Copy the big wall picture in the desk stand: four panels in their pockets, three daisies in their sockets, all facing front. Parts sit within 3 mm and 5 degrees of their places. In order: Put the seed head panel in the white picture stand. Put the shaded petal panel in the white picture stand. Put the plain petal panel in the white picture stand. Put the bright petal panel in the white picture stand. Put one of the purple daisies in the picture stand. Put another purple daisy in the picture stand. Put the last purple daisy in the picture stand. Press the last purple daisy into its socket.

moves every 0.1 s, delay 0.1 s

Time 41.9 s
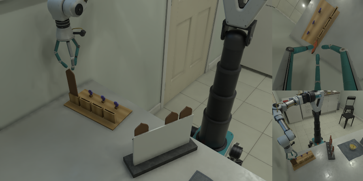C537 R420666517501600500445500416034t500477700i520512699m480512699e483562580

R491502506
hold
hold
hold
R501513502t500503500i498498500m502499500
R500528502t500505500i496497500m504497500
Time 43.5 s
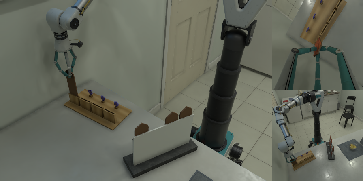C537 R416681520500600500444500417008t500490700i509506700m491506700e482568572

Rt500500499m504496500
Ri499499500m501499500
Rt500507498i492495497m506496497
Rt500512496i486491494m512492494
Rt500515494i483489492m516489492
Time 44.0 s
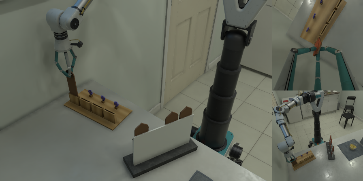C537 R416681520500600500444500417003t500490699i506504699m495504699e482568572

Ri485490493
hold
Rm515489492
R502493500i486489493
R502483501
R503469501i484490492e500490506
R503455501m514489493e501485511
R503445501500499500500e502483512
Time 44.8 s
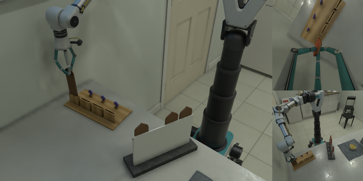C537 R415678520500600500444500417001t500491699i505504699m496504699e482566574

R503438500e503483513
R509436493500497500500e503484512
R520436482500493500500e502483508
R533443469500488500500
R543452458500485500500
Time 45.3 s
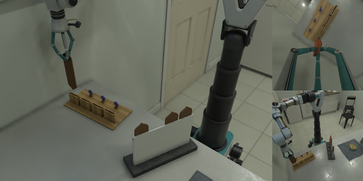C537 R417655518500600500446500416001t500491699i504504699m496503699e483559581

R551463450501483499500
R554471446501483499500
R555476444500482499500e497488478
R556478444500482500500m514488493
R556478444500482500500
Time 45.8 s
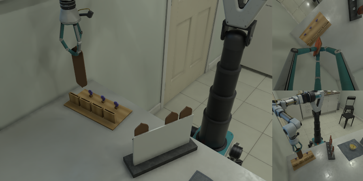C537 R436640499500600500466500406001t500491699i504504699m496503699e483554578

R557477445500483499500
R557476445500483499500e499485465
R557476446500483499500e500484463
R558476447500482500500e502482461
R560477449500482500500
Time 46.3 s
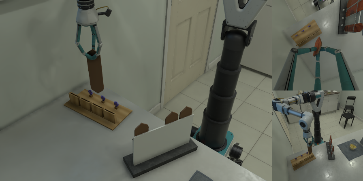C537 R458631476500600500490500400001t500491699i504504699m496503699e482548565

R562480450500482500500
R563484451500482499500
R565490452500483499500e507491456
R566496453500483499500e509493453
R567502453499483500500e511494452
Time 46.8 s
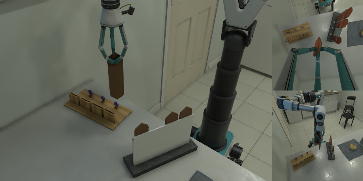C537 R482624456500600501515501401001t500491699i504504699m496503699e484542547

R567507454499482500500e513499450
R565511457499483500500e515501451
R560514460500484500500m513487493e516504453
R552514466500488499500e515506459
R541513473500491499500e513506467
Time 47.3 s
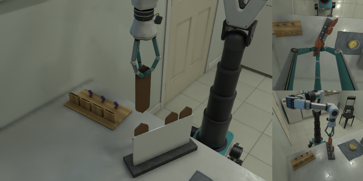C537 R508627437499600500538501408001t500491699i504504698m496503699e490541526

R529510482
R518507490
R510503495499499500500
hold
hold
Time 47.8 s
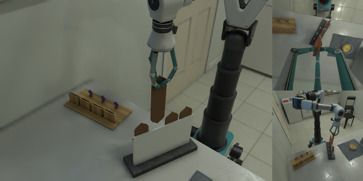C537 R519631429500600501545501411001t500490699i504503698m495503699e494542516

hold
hold
R499508500
R498516499
R500520497
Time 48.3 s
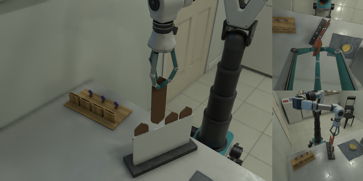C537 R519632429500600500546500411001t500490699i504503698m495503699e494542516

R503518494
R504516494499501501500
R504519497
R502529500
R501540502e499520496
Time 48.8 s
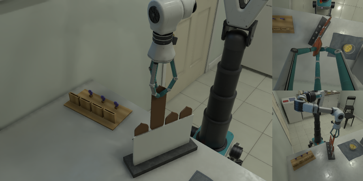C537 R519641427500600500545500411001t500490699i504503698m495503699e494547514

R501553501e500525494
R501561501
R501565501
R501564501
R501554501
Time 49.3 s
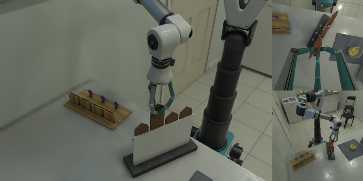C537 R519663428500600500545500411001t500490699i504503698m496503699e494557511

R502541501e504522493
R502525501e503513495
R502513500
R501505500
hold
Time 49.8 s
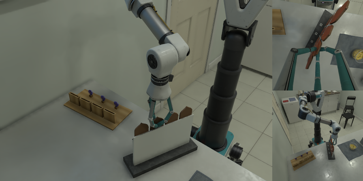C537 R519677428499600500545500411001t500490699i504503698m496503699e496566508

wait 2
Rt500507498i492495497m507494497
R502499501t500501500i500500501m500500501
R502498501t500499500i501500500m499500500
R502496501t500498500i501500500m499500500
R501486500t500498500i502500499m498500499
R501474501t500498499i502501499m498501499
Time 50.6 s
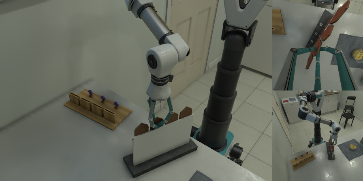C537 R519677428499600500545500411005t500488699i506504699m494504700e496566508

R497461507500501500500t500492500i509505500m489506500
R492454517500503500500t500487500i514508501m486508500
R482457535498509499500t500488501i514507501m487507501e478475544
R473465553497515498500t500495500i509504500m493504500
R466482566496520498500t500499500
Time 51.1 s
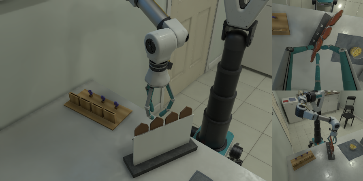C537 R516664432500600499542499409034t500475699i519512699m480512699e492559515

R464497573495523498500
R464514573495524498500e480510585
R465524570495524499500e486515584
R467534567495524499500e492519578
R468539565494524500500e498522575
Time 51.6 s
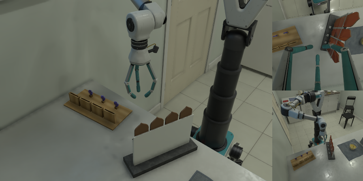C537 R501663459501600491513491401040t500474699i523513699m477513699e481558549

R469543563494524500500
R469544562494524501500
R469545562494524501500
R468546561494525502500
R468547560494524502500
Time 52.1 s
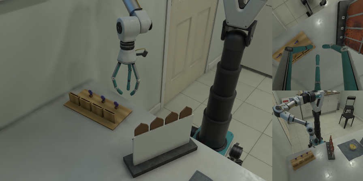C537 R488680484497599484479483404040t500474699i523513699m477513699e482567577

R469547557495524502500
R474546550495521502500
R479544541496518502500
R487538527497512502500
R492530516498507502500
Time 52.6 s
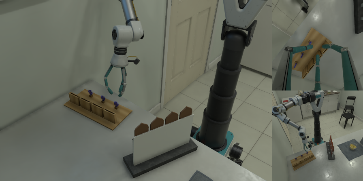C537 R475699505488597479451476416040t500474699i523513699m477513699e487573593

R497520507
R499511503
hold
R502501500
hold
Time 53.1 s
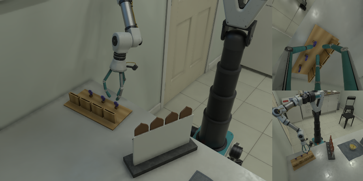C537 R472708510486597478446474420040t500474699i523513699m477513699e487576593

hold
hold
R502512500500501500500t500502500i498499500m502499500
R503525500t500505500i496498500m504498500
R503533500
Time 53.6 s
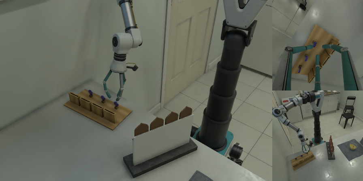C537 R473710509486597478446474420038t500475699i522513699m478513699e487577592

R502530500t500505500i497498500m504498500
R502521501t500505500i497498500m504498500
R502512501t500505500i497498500m504498500
Rt500505500i497498500m504497500
Rt500505500i497498500m504497500
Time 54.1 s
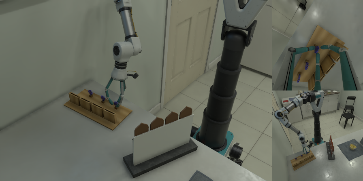C537 R473720509486597479445474420023t500484699i517509699m485509699e486582587

Rt500505500i497498500m504497500
Rt500505500i497498500m504498500
Rt500505500i497498500m504498500
Rt500499500i496498500m504498500
Rt500499500m499500500
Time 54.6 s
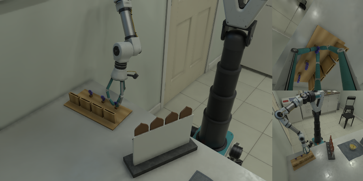C537 R473721509486597479445474420012t500490700i513507699m490507700e486583587

Ri496498500
Ri496498500
Ri496498500
Ri496497500
Rt500504499i498498499m504497499
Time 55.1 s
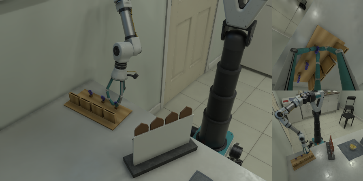C537 R473721509486597479445474420010t500488700i508505700m489507700e486583587

Rt500509497i494495497m509494497
Rt500513495i489492494m514492494
Ri488492494
Rt500511496
R501493500i490492495
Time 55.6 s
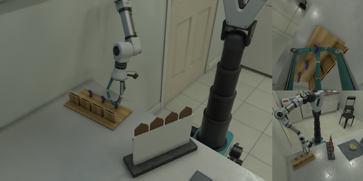C537 R473721510486597479445474420003t500490699i505505698m495505698e486583587

R502483499
R504471493500497500500
R509463482500493500500e501489509
R517461465500486500500
R524464450500479500500
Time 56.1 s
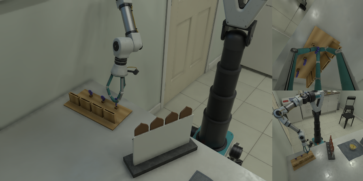C537 R474712506486597478449474418003t500490699i504505698m495505698e487580589

R529469437500474500500
R532475430501471500500
R533481427501470500500e489499443
R534486426501470500500e491499436
R534491425500470500500e494498431
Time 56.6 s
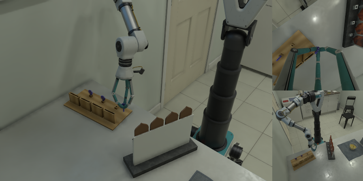C537 R486702480495597475482475405003t500490699i504505698m495505698e483579576

R535496425500470500500e499500426
R535501425500470500500e504502422
R534506425500470500500e510504420
R532511429499472500500e515507423
R530516436499475500500e519510430
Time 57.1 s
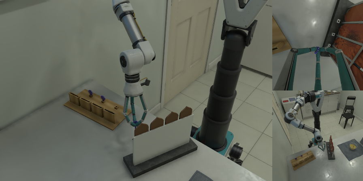C537 R500702450506597476522475406003t500490699i504505698m495505698e483579546

R525518449499480500500
R520518462499486500500
R513515476
R508511487500497501500
hold
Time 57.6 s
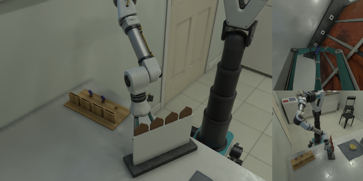C537 R508709432512597477543474413003t500490699i504505698m495505698e490584523

hold
hold
hold
hold
R500504503499500500500
R499508506
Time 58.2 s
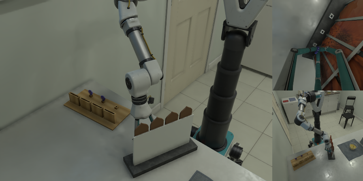C537 R509710431512597477543475414003t500490699i504505698m495505698e491585521

R499510506
R500508504
R501506501
R502506500
R503506498
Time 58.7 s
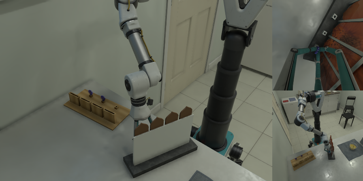C537 R508714433512597477543474414003t500490699i504505698m495505698e492587522

R504505498
R504504497
R503503497
R503502497
hold
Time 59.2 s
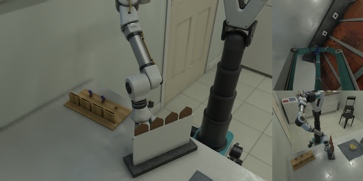C537 R509717432512597477543474414003t500490699i504505698m495505698e493589521

R503500498
hold
hold
hold
R502499501497500498500t500508497i493494496m506494497
R501499502493500496500t500499499i502499499m497499500
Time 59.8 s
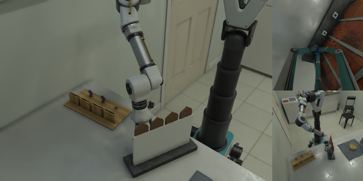C537 R509717431512597477543474414003t500490699i504505698m495505698e493590520

R500499503491500496500t500489501i513505501m487505502
R500498504492500496500t500487501i516507502m484507502
R500496504494500497500t500488501i515507502m486507502e495499513
R499492504t500495500i507504500m494504500
R499486505t500499500i502501500m499501500
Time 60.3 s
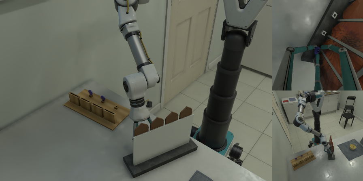C537 R509716431516593468542464416033t500476699i520511700m480511700e491591526

R497480509501500501500
R491477519501502501500
R484477531502506501500
R475479546502512500500
R469480557502518500500e484486560
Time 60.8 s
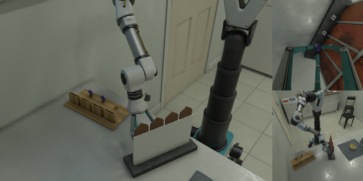C537 R506710436515593468540464416037t500475699i522512700m479512700e487586533

R466482564502522500500e487487567
R464483567502524501500e491488569
R464484567502524501500e495488569
R463484567502524500500
R463485568503524500500
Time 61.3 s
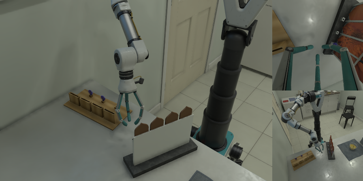C537 R491703461505594467515467407037t500475699i522512700m479512700e482581559

R463485567503524500500
R465488564503523500500
R465490561502522500500
R465494561502522500500
R464497563502523499500
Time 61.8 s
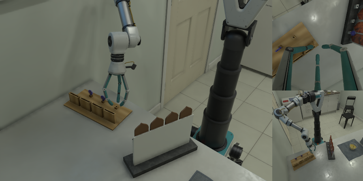C537 R475698487495595470484470406037t500475699i522512700m479512700e485576584

R464503565503523499500
R464508563503523499500
R468514556502520499500
R473520546502517500500
R482522532501512500500e501501502
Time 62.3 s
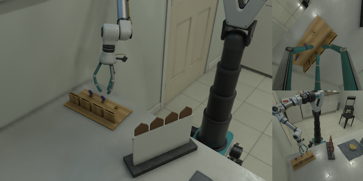C537 R460700513488596476455473415037t500475699i522512700m479512700e490573600

R490521520e498503495
R496515509e497502493
R499509504
R501504501500501500500
hold
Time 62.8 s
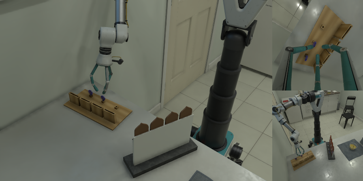C537 R454708522486597478446474420036t500475699i522512700m479512700e490574600

R502499500
hold
hold
R502512501501500501500t500505500i495498500m504497500
R502525501
R502533500t500505500i495498500m505497500
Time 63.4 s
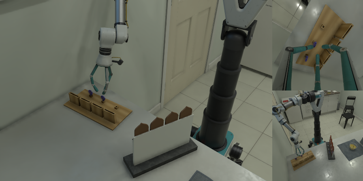C537 R454709522486597478445474420034t500477699i521512700m480512700e490574599

R502531500t500505500i496497500m505498500
R502521500t500505500i496497500m505498500
R502512501t500505500i496497500m505498500
Rt500505500i495497500m504497500
Rt500505500i495498500m504497500
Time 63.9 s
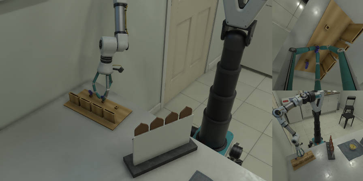C537 R454720522486597479446475420017t500485699i513507700m488507700e488579593

Rt500505500i495498500m504497500
Rt500499500i495497500m505497500
Rt500499500i495496500m501499500
Ri495496499
Rt500504499m504497499
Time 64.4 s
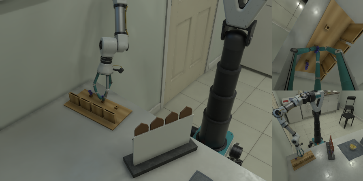C537 R454720522485597479446474420007t500487700i506504700m493505700e488580592

Rt500508497i493495496m509494496
Rt500512496i489492494m514492494
Rt500513495i487492493m514492493
Rt500512496
Rm513492494
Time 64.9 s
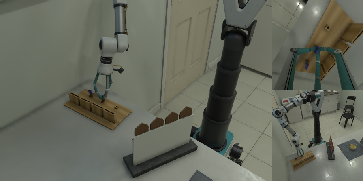C537 R454720522485597479446475420002t500489699i504503699m495504699e488580592

R502494500
R502485500
R506475494499499500500
R514469485499496500500
R526469471500491500500
R537473460500485500500
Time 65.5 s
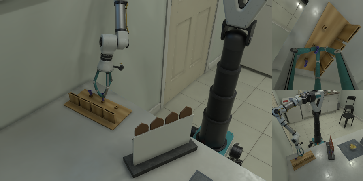C537 R455714520486597478446474420002t500489699i504504699m495504699e489577595

R544477450500481500500
R548481445500478500500e491501474
R548484444500478500500
R547487446500478500500
R543490451500480500500
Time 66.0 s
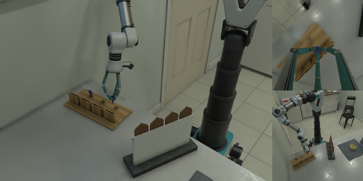C537 R472706501491597475468474409002t500489699i504504699m495504699e486577589

R538492457500483500500
R535494461500484500500
R535496461500485500500e494503464
R538498457500483500500
R542499450500481500500
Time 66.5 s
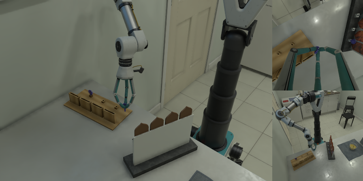C537 R487703483498597474491474404002t500489699i504504699m495504699e483579576

R546500445500479500500
R549501442500478500500
R550503441500477500500e505508435
R549505441500477500500e508505434
R546507444500479500500e512505434
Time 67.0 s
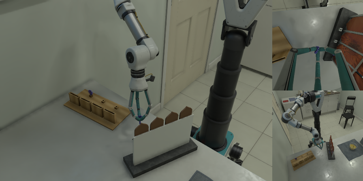C537 R506704461505597475519474405002t500489699i504504699m495504699e483582553

R542509449500481500500e515507439
R535510458500485500500e515508451
R526511469499490500500e513508464
R517510480e510509477
R510508489
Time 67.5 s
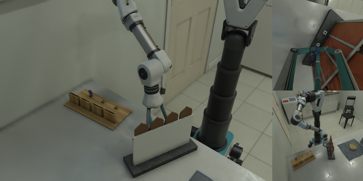C537 R522708442511597477542474413002t500489699i504504699m495504699e488585529

hold
R503502498
hold
hold
hold
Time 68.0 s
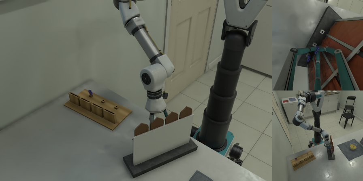C537 R524710439512596477543474414002t500489699i504504699m495504699e490587526

hold
hold
R501499501
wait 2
R500503503
R499507504501500501500
R498509504
R499508502
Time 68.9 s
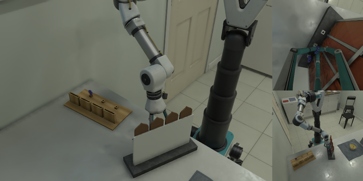C537 R523712440511597477543474414002t500489699i504504699m495504699e490587526

R501507501
R502506500
R503506499
R503505498
R504505498
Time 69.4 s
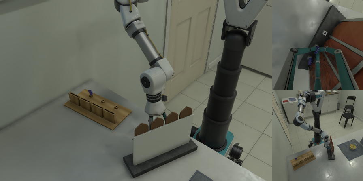C537 R523715440511597477543475414002t500489699i504504699m495504699e491589525

R503504498
R503503498
R503501498
R503500498
R502500499
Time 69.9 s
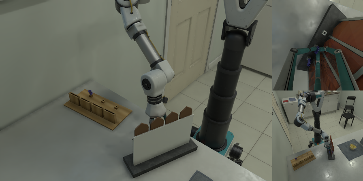C537 R524716439511597477543475414002t500489699i504504699m495504699e492591524

hold
hold
R501500501496500498500t500509497i491493495m510493495
R500500502493500496500t500500499i501499498m499499498
R500500503491500495500t500490500i513506500m488506500
